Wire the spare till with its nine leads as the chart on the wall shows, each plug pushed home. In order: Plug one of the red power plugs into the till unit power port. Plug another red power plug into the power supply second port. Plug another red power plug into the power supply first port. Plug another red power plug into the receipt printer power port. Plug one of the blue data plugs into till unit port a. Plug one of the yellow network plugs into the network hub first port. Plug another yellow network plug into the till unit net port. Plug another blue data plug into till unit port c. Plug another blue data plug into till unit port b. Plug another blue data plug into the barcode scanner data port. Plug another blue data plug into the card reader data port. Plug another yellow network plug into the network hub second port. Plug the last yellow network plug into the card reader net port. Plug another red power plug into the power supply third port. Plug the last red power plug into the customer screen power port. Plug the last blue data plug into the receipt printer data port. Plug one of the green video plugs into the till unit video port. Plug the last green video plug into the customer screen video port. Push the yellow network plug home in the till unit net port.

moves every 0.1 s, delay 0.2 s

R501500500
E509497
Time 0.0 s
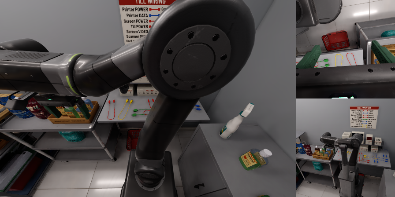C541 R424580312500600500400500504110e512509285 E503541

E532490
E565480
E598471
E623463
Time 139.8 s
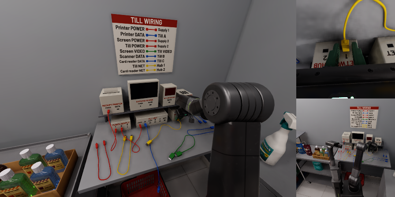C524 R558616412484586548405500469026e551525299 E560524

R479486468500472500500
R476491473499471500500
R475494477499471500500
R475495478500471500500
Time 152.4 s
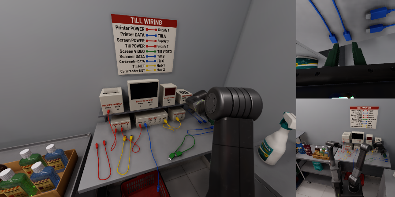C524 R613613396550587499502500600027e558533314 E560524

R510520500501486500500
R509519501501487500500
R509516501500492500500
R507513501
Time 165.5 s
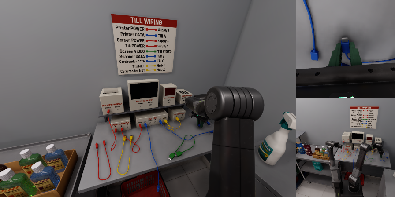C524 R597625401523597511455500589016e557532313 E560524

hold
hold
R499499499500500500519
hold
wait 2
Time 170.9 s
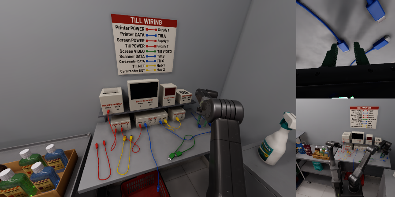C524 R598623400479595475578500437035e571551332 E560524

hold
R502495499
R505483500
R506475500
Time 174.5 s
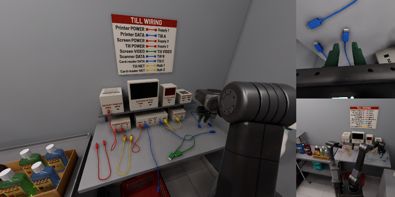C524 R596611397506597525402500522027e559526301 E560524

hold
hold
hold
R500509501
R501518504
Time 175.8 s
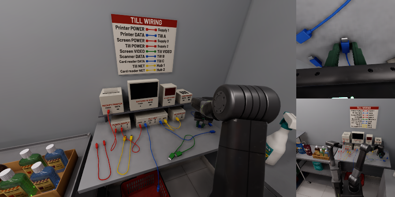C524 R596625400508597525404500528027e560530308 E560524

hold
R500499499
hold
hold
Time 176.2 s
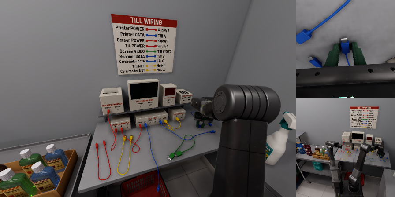C524 R596625400507597524404500528027e560530308 E560524

hold
R499497498500501499500
R496487496500505499500
R493476495501510500500
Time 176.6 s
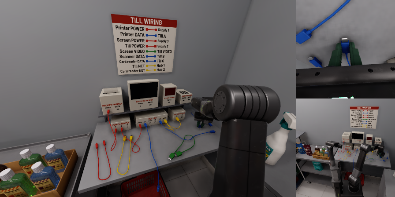C524 R596625400507597524404500529016e560530308 E560524

R493468495501519500500
R498468497500526500500
R509481504499529500500
R518499509500530500500
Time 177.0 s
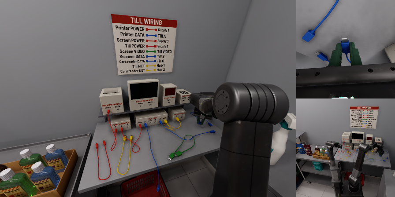C524 R594614399513596523413500549016e558527304 E560524

R512518506500529500500
R500529499500526500500
R494529496500519500500
R494522496501511500500
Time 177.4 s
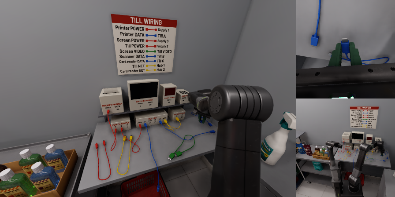C524 R598617401521597514442500582016e558530309 E560524

R496512496
R499503498500501500500
hold
R500499499
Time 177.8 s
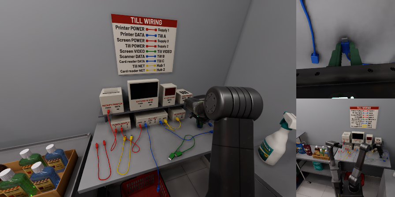C524 R597625400523597512455500589016e557532313 E560524

R500499498500500500519
hold
hold
hold
R499498499500499500500
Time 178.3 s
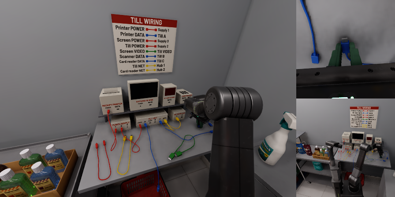C524 R597625400523597511455500589031e557532313 E560524

R497491498501496500500
R496483497501492499500
R496483497501483498500
R496488498501475498500
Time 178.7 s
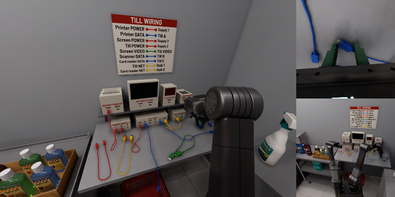C524 R596623400522597513451500587035e556531310 E560524

R497491498502472498500
R498491498502471499500
R498491498502471499500
R499492498503471499500
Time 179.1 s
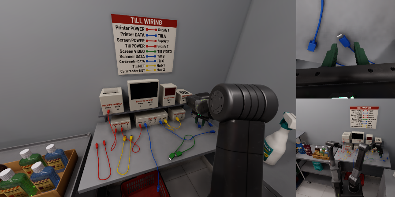C524 R594618400519596523423500563035e557527304 E560524

R499492499503471499500
R500492499503471499500
R501493499503471499500
R501493499503471500500
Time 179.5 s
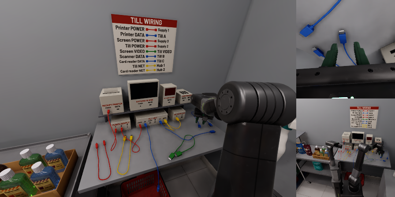C524 R594614399508594533403500524035e558525300 E560524

R502493499503471500500
R502493500503471500500
R503494500502470501500
R504494499502470501500
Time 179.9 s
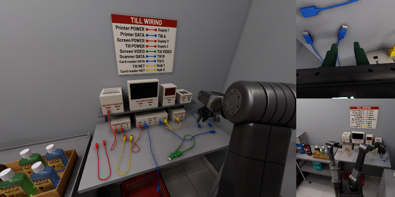C524 R595612400492593537402500479035e562526299 E560524

R505495499503471501500
R504495500502471502500
R505497500502471502500
R506498500502471502500
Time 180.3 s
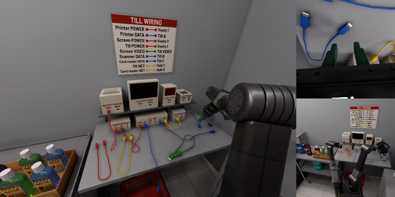C524 R596610400477591534418500443035e566528302 E560524

R507498500502471502500
R507500501502471503500
R507502500501471503500
R506503500501471503500
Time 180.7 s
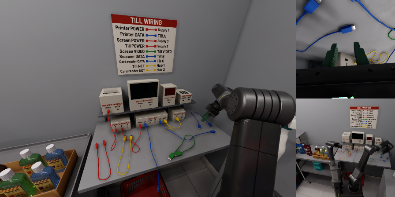C524 R599609401460589520456500410035e575536313 E560524

R505504500501472502500
R505505499500474502500
R503506499500479502500
R501505499500486502500
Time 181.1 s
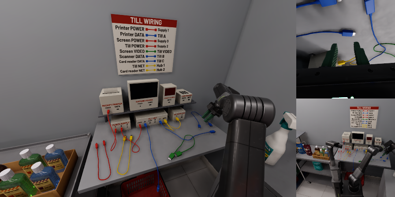C524 R602611401452588501498500400035e580546324 E560524

R500502498500493501500
hold
hold
hold
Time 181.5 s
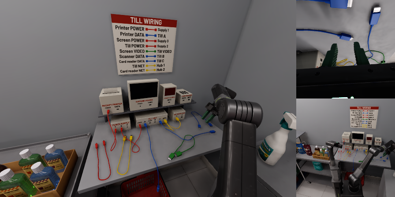C524 R603613401450586492516500401035e581550328 E560524

R498499499500507499492
R497498498500514498500
R496496496500520497500
R496497496500524497500
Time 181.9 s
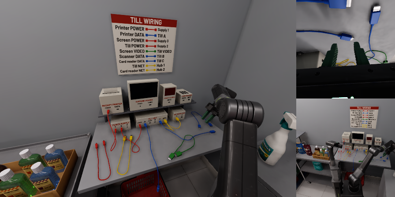C524 R602613401451587497506500400027e580547325 E560524

R497497497500527497500
R498497497500528496500
R497496497499528496500
R497497497498527497500
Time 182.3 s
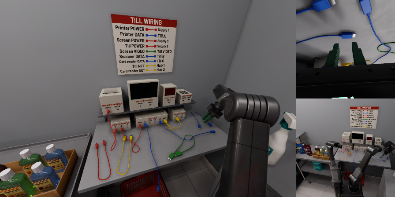C524 R601612400458589515466500406027e576537315 E560524

R497497497498527497500
R497497497498528497500
R497497497498528497500
R498498498497527497500
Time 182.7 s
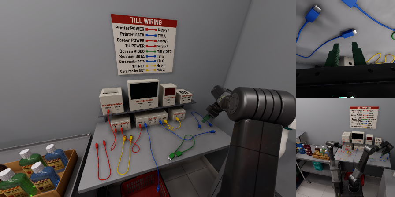C524 R600611399471592528430500428027e570531307 E560524

R498498497497527498500
R497498497497528498500
R497497497497528498500
R496498497497528499500
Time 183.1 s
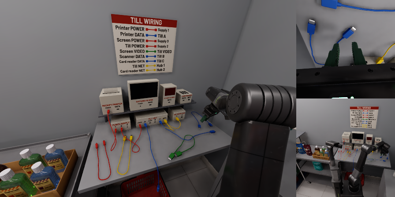C524 R599611399487594532407500464027e564527302 E560524

R497499497497528500500
R496500497496527500500
R497501497496526500500
R497501498497524500500
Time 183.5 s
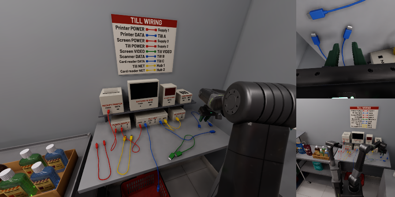C524 R597610398502596529400500505027e560526300 E560524

R497502498498519501500
R497502498499513501500
R498501498500507500500
R499500498
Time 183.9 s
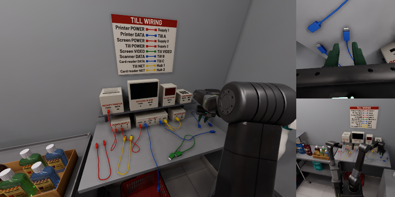C524 R596611398509597524406500534027e559526301 E560524

R500499498500500500500
hold
R500501500
R500509502500499500500
R500517503500498500500
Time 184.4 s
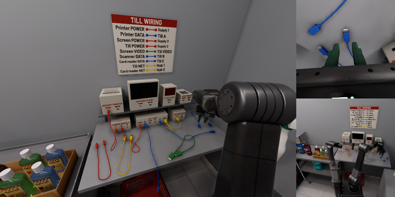C524 R596612398509597524407500536027e558526301 E560524

R500521504500498500500
R501522505500498500500
R501518504
R501513502
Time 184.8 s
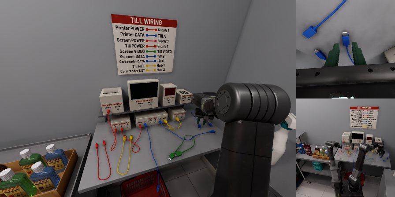C524 R596620400509597524406500534027e559529306 E560524

R501506500
R500501499
hold
hold
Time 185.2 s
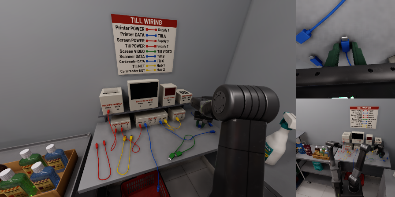C524 R596625401508597524406500533027e560530308 E560524

R500499499500500500473
hold
hold
hold
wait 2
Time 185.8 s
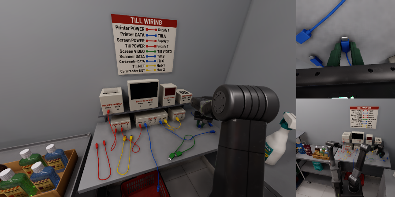C524 R596625401508597524406500533016e560530308 E560524

R499497499500501500500
R496487499500504500500
R493476498500509500500
R496469498500518500500
R502469498500525500500
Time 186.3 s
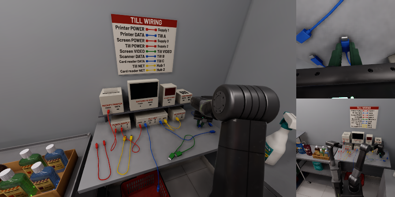C524 R595621401510597523407500537016e558529306 E560524

R512484499500528500500
R519502500500529500500
R511520499500528500500
R497529498500525500500
